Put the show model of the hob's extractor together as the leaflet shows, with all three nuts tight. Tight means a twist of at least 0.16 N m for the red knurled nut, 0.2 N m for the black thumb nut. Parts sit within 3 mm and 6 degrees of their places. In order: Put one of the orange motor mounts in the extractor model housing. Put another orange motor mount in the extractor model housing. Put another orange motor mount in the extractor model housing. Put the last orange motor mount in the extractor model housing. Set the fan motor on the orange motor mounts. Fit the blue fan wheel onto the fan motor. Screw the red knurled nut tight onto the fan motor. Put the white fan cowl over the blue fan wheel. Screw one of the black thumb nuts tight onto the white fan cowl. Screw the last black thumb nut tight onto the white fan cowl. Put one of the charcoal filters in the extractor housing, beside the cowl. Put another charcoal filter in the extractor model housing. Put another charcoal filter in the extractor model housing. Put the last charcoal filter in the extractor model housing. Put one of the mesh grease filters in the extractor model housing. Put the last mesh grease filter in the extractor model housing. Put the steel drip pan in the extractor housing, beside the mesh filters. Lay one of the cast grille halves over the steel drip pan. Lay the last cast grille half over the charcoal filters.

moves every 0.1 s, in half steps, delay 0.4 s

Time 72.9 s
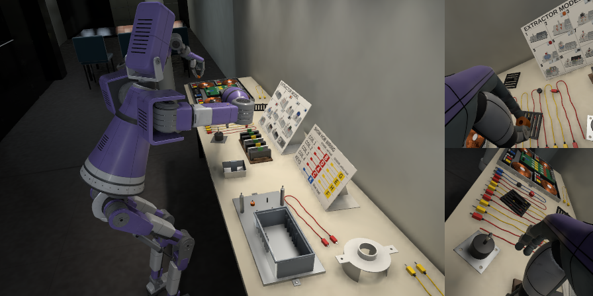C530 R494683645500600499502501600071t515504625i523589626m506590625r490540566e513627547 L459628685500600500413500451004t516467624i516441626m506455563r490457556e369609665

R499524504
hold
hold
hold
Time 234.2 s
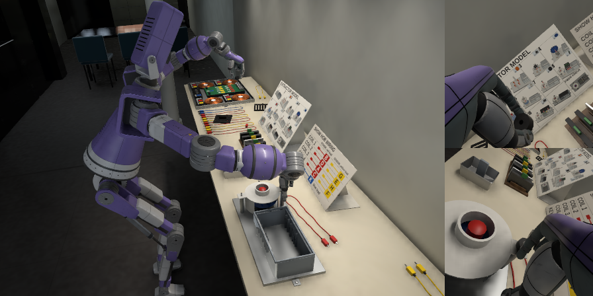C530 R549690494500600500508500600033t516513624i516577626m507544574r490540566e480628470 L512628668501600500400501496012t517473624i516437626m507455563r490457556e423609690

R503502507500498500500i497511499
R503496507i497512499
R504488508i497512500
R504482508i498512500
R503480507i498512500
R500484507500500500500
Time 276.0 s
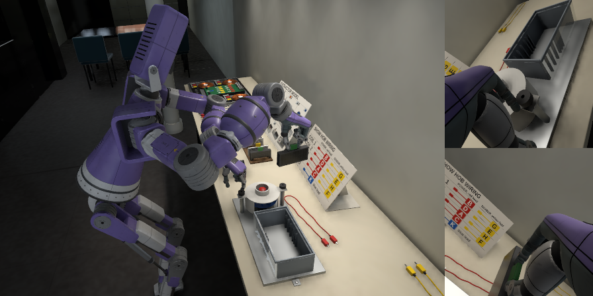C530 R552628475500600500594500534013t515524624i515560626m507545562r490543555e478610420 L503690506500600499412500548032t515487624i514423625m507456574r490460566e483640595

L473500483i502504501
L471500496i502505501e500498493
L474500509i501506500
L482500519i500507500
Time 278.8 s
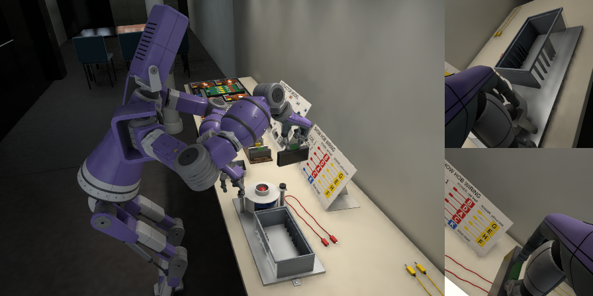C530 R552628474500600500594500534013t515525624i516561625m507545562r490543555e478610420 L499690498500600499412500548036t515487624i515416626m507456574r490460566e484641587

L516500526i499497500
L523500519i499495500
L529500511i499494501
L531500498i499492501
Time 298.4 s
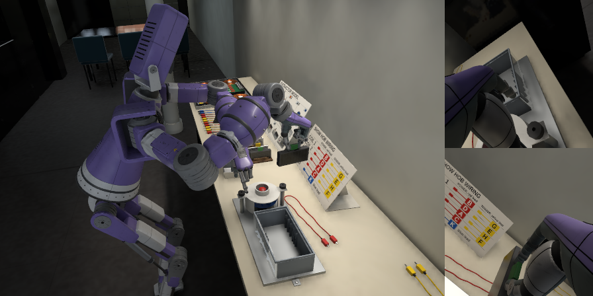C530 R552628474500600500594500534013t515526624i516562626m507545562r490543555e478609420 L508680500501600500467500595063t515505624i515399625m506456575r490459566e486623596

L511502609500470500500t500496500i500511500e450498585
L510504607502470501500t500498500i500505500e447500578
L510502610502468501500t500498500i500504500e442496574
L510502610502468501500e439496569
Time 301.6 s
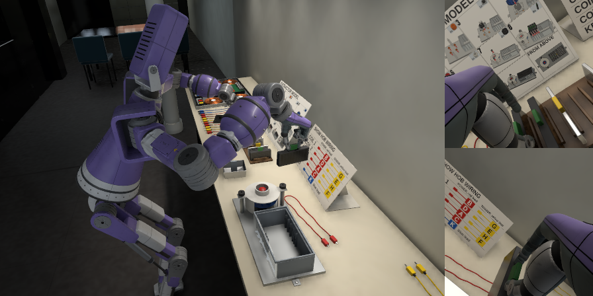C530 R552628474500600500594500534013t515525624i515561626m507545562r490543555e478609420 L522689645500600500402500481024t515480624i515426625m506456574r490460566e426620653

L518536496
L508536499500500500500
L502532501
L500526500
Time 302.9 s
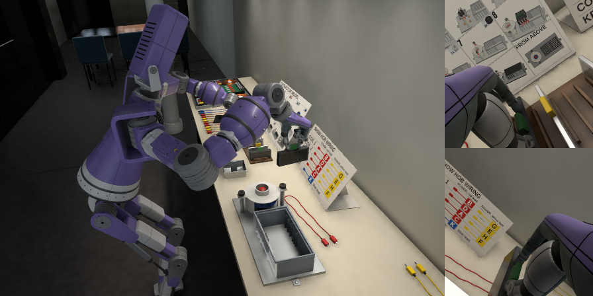C530 R552628474500600500594500534013t515525624i515561626m507545562r490543555e478609420 L528701643500600500402500481023t515479624i515426625m506456574r490460566e435625650

Li501507500
Li501507500
Li501508499
Li501508499
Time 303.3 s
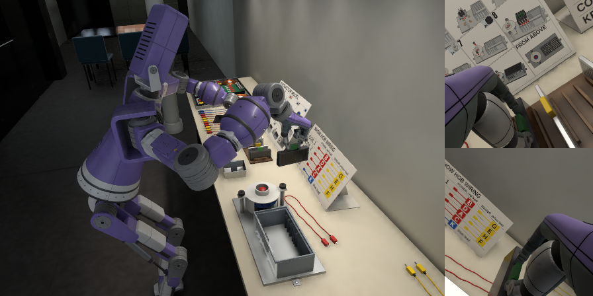C530 R552628474500600500594500534013t515525624i515561626m507545562r490543555e478609420 L528701643500600500402500481016t515475624i515431626m506456574r490460566e435625650

Lt500497500i500504499
Lt501491499i501506498m500500499r500500498
Lt501486497i502510496m500500497r500500497
Lt501486497i502511496r500500497
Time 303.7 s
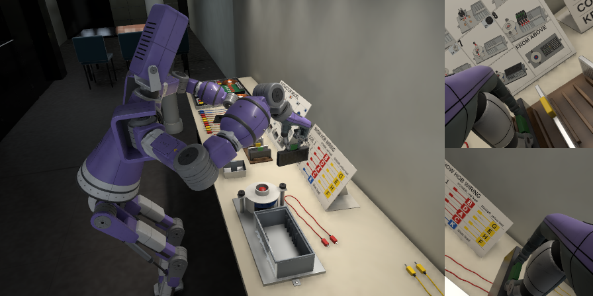C530 R552628474500600500594500534013t515525624i515561626m507545562r490543555e478609420 L528701643500600500402500481015t515477624i516438626m506456574r490460566e435625650

L500498500m500500497r500500497
L500482500t500488497m500500497r500500497e500486503
L501460496m500500497r500500497
L502434480
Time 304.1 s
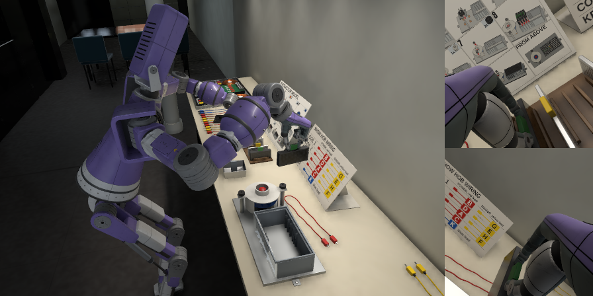C530 R552628474500600500594500534013t515525624i515561626m507545562r490543555e478609420 L528701643500600500402500481014t515477625i516440626m506456573r490459565e435625650

L502420460t501488497m500500497r500499497
L500416441
L500422424
L499438411m500500497r500499498
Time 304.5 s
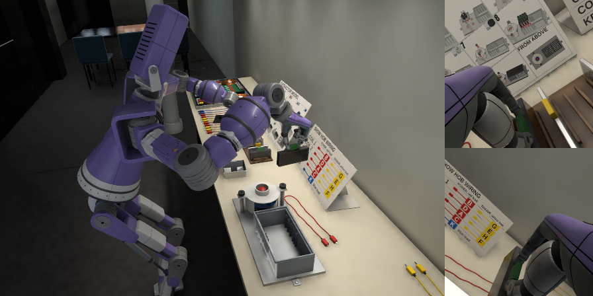C530 R552628475500600500594500534013t515525624i515561626m507545562r490543555e478609420 L528696643500600500402500481013t515476624i516440625m506456569r490459560e434622651

L500450404499500502500e531484490
L498456396e538484488
L498458396t502488498m500499498r499499499e547488482
L498462393e551490480
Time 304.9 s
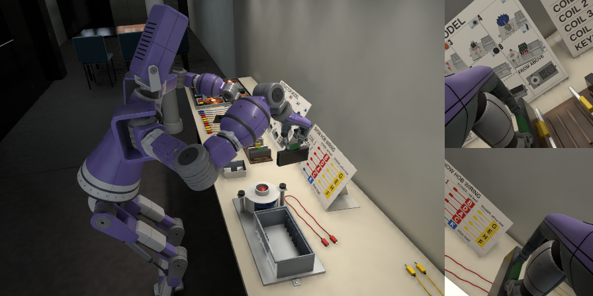C530 R552628474500600500594500534013t515525624i515561626m507545562r490543555e478609420 L528682632500600500402500481013t515476624i516440625m506456566r490458558e433619651

L499462394500498500500e557490475
L499464394e566488466
L499464391e571486459
L499468391e571486455
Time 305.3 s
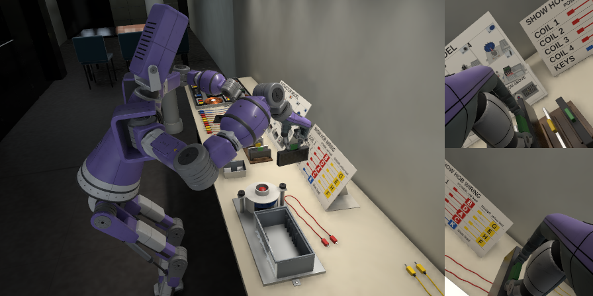C530 R552628474500600500594500534013t515525624i515561626m507545562r490543555e478609420 L527672612500600500402500481013t515476624i516440625m507456563r490457556e440616649

L499470394e570486449
L499478398e568488445
L499490411
Rt500511498i502488496 L498510440
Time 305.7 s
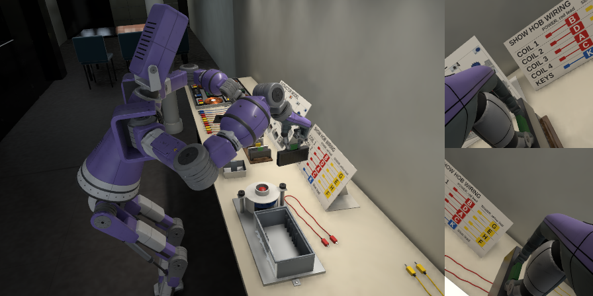C530 R552628475500600500594500534013t515525624i515561626m507545562r490543555e478609420 L527665590500600500402500480014t516476624i516440625m507455562r489457556e453614643

L500524473
L498522496
L500508500
hold
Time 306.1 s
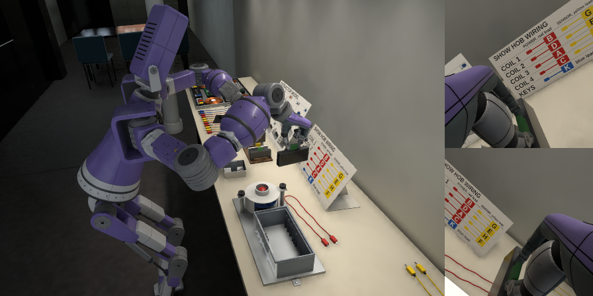C530 R552628474500600500594500534013t515525624i515561626m507545562r490543555e478610420 L527661570500600500402500480014t516476624i516440625m507455562r489457556e466612632

hold
B500499500
B499495500
B497489500
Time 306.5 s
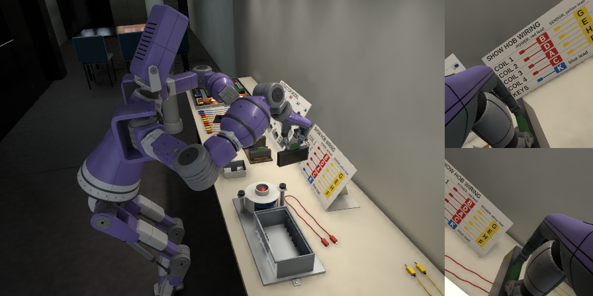C530 R552628475500600500594500534013t514524624i515560626m507545562r490543555e478610420 L527664566500600500402500480014t516476624i516440625m507455562r489457556e469614630

B496483500
B495477500
B494472500
B493468500
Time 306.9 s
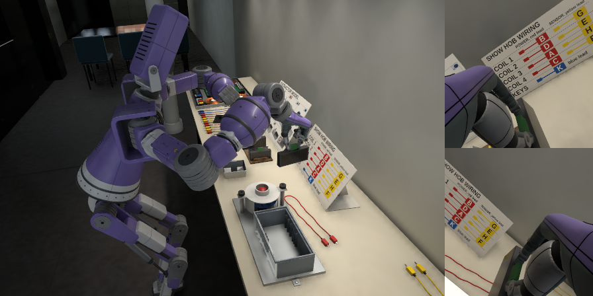C530 R552628474500600500594500534013t514524624i515560626m507545562r490543555e478610419 L527664566500600500402500480014t516476624i516440625m507455562r489457556e469614629

B492465500
B491463499
B491461499
B491461500
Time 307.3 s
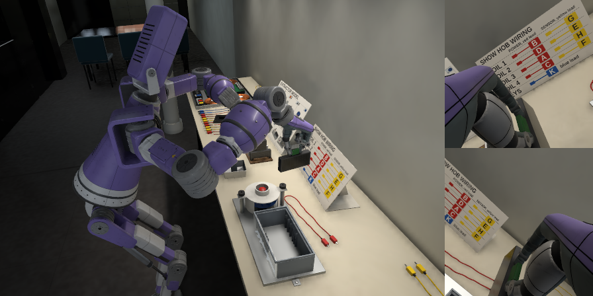C530 R552628465500600500594500534013t514524624i515560626m507545562r490543555e478610411 L527664557500600500402500480014t516476624i516440625m507455562r489457556e468614620

B492462500
B492464500
B493466499
B493471500
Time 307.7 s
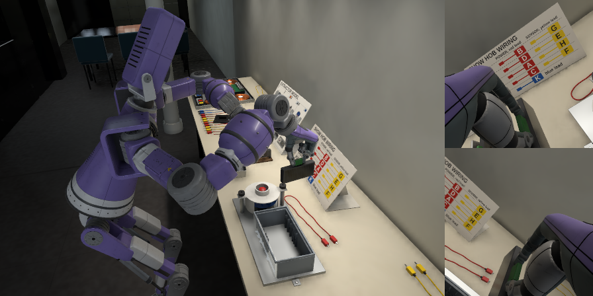C530 R551628450500600500594500534013t514524624i515560626m507545562r490543555e477610396 L526664541500600500402500480014t516476624i516440625m507455562r489457556e468614605

Rt502512497 B494475500
B495480500
B497486500
B499492500
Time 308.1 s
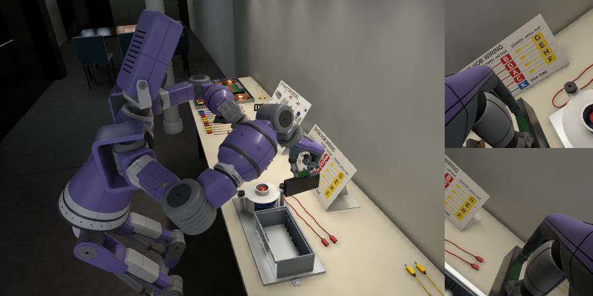C530 R551628434500600500594500534013t514524624i515560626m507545562r490543555e477610380 L526664526500600500402500480014t516476624i516440625m507455562r489457556e468614590

hold
hold
Lt502487497i501510497
hold
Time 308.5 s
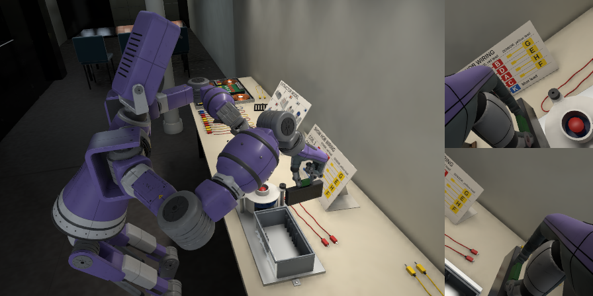C530 R551628425500600500594500534013t515525624i515560626m507545562r490543555e477610371 L526664517500600500402500480014t516476624i516440625m507455562r489457556e468614581

hold
L500500500
hold
hold
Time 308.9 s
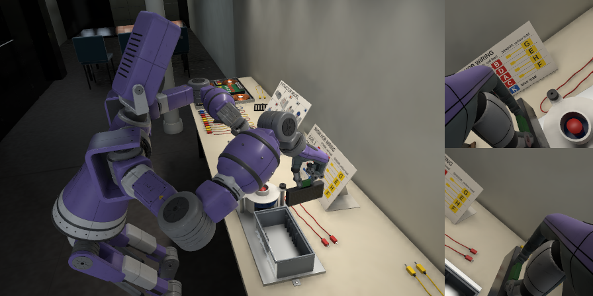C530 R551628425500600500594500534013t515525624i515560626m507545562r490543555e477610371 L526664517500600500402500480014t516476624i516440625m507455562r489457556e468614580

L503502482
L508506461
L512510435
L517514417t500488497
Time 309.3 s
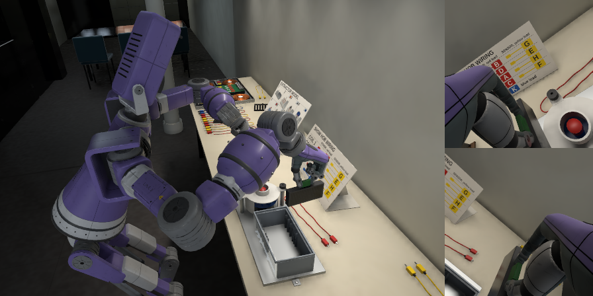C530 R551628425500600500594500534013t515525624i515560626m507545562r490543555e477610371 L526664517500600500402500480013t516475624i516439626m507455562r489457556e468614580

L519514403e553506418
L519514398e551504411
L520516396e546506405
L519520401e537512406
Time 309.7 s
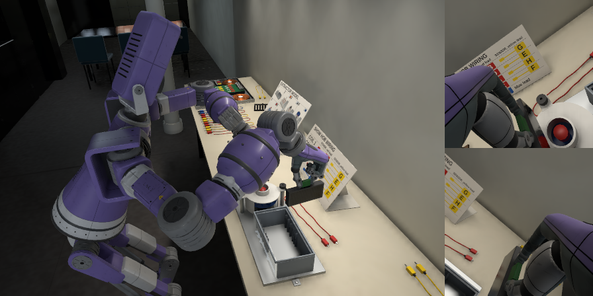C530 R551628425500600500594500534013t515525624i515560626m507545562r490543555e477610371 L527666507500600500402500480013t516475624i516439626m507455562r489457556e473615575

L516524411
L513534423
L508536454
L504532481
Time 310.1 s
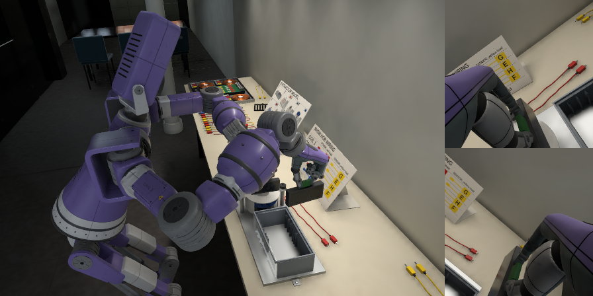C530 R551628425500600500594500534013t515525624i515560626m507545562r490543555e477610371 L532669487500600500402500480013t516475624i516439626m507455562r489457556e483617557

L501520498
hold
hold
hold
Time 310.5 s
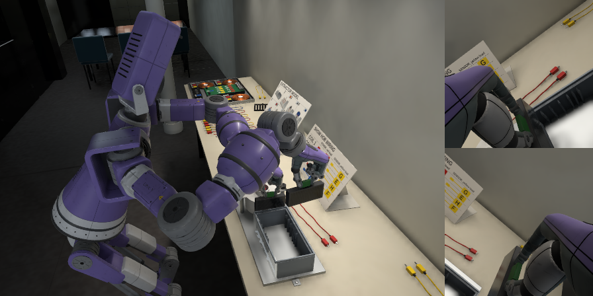C530 R551628425500600500594500534013t515525624i515560626m507545562r490543555e477610371 L534676474500600500402500480013t516475624i516439626m507455562r489457556e487621542

L506506502501500498500
L510514503501502496500
L506528502
L502534501501500498500e500512497
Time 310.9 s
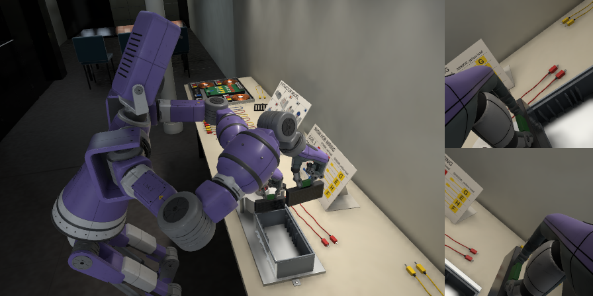C530 R551628425500600500594500534013t515525624i515560626m507545562r490543555e477610371 L534677474500600500402500480013t516475624i516439626m507455562r489457556e487622541

L500532500
L500524500
L500518500
L500516500
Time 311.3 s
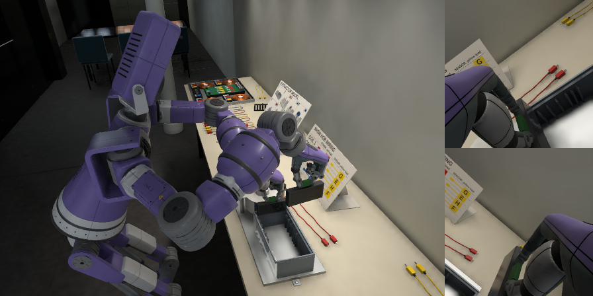C530 R551628425500600500594500534013t515525624i515560626m507545562r490543555e477610371 L535681474502600501402502481013t516475624i516439626m507455562r489457556e487624541

L500510500
hold
hold
hold
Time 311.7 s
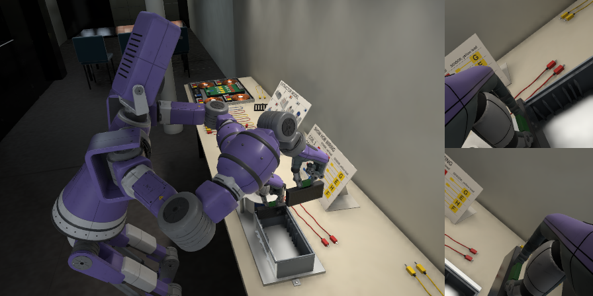C530 R551628425500600500594500534013t515525624i515560626m507545562r490543555e477610371 L535686474502600501402502481013t516475624i516439626m507455562r489457556e487626541

L500514500t499488497
L500532500
L498546499
L498546499
L498540499500502500500e496516495
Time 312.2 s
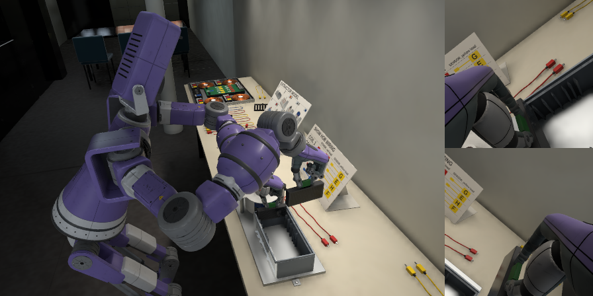C530 R551628425500600500594500534013t515525624i515560626m507545562r490543555e477610371 L535687474502600501402502481013t516475624i516439626m507455562r489457556e486627540

L500532500
L500522500
L500518500
L500508500
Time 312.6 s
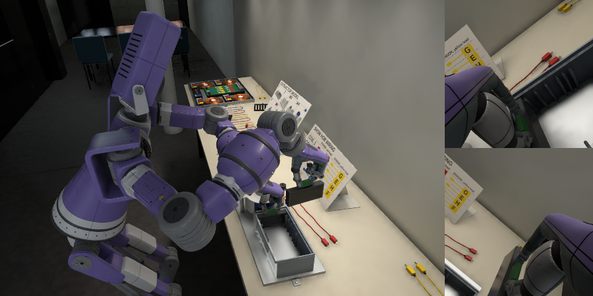C530 R551628425500600500594500534013t515525624i515560626m507545562r490543555e477610371 L535696474502600501402502481013t515475624i515439626m507455562r489457556e486632539

Rt500512497
hold
hold
Lt500494499i501506499
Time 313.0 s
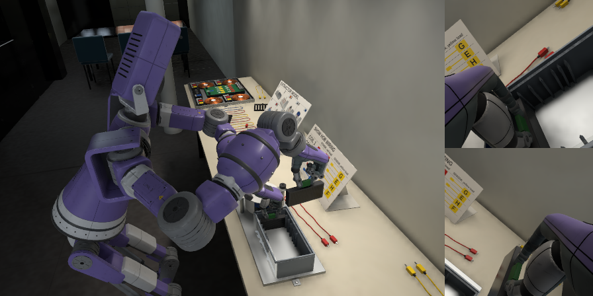C530 R551628425500600500594500534013t515525624i515560626m507545562r490543555e477610371 L535700474502600501402502482013t515475624i515439626m507455562r489457556e485634539

Lt500501500i500501500
Li500499500
Lt500502500i500499500
Lt500502500i500498500
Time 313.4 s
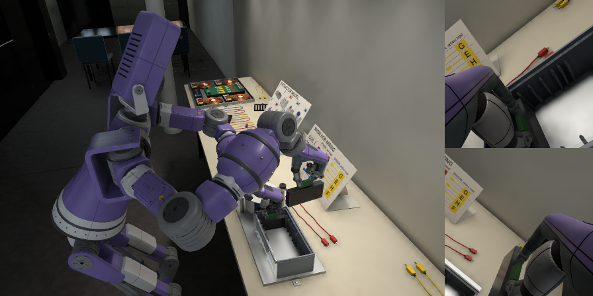C530 R551628425500600500594500534013t514525624i515560626m507545562r490543555e477610371 L535700474502600501402502482014t515475624i515438626m507455562r489457556e485634539

Lt500503500i500497500
Lt500507500i499487499m500501504r500502504
Lt500505500i499486499r501503506
Lt500502500i500487499m500501507r501503507
Li500498500m500501507r500501506
L500490500i500503500m500500506r500500504
L500470503m500500504
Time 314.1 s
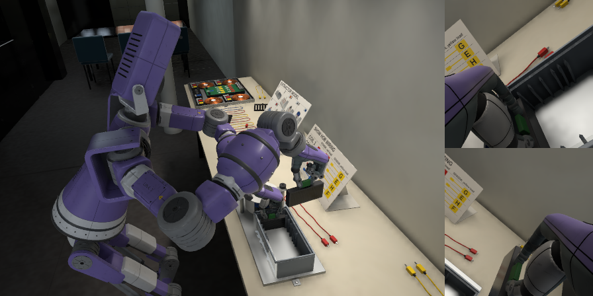C530 R551628425500600500594500534013t514525624i515560626m507545562r490543555e477610371 L535700474502600501402502482026t515482624i515427625m507456565r490459559e485634539

L500448517
L499434543t500498500r500500501e499458550
L498432572e491452575
L497436591499502502500e481454589
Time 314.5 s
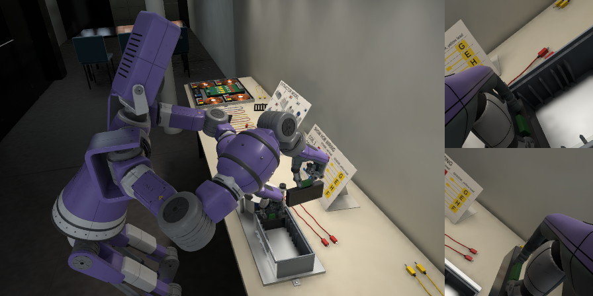C530 R551628425500600500594500534013t514525624i515560626m507545562r490543555e477610371 L535699474502600501402502482027t515482624i515425625m507457572r490460565e485634539

L497452601e469462598
L497468608
L496486613
L497494615499502502500
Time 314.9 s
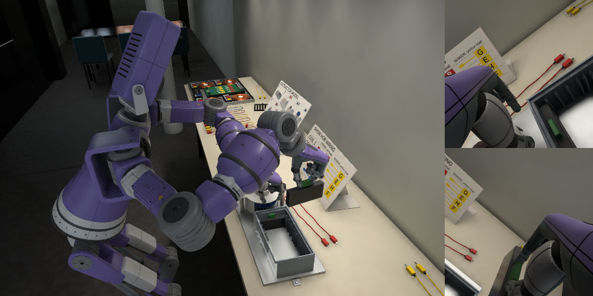C530 R551628425500600500594500534013t514525624i515560626m507545562r490543555e477610370 L535686484502600501402502482025t515481624i515426625m507457574r490460566e485627548

Rt502512498i502489497 L497500615e441486583
L497502618
L497500615502502501500
L497500615
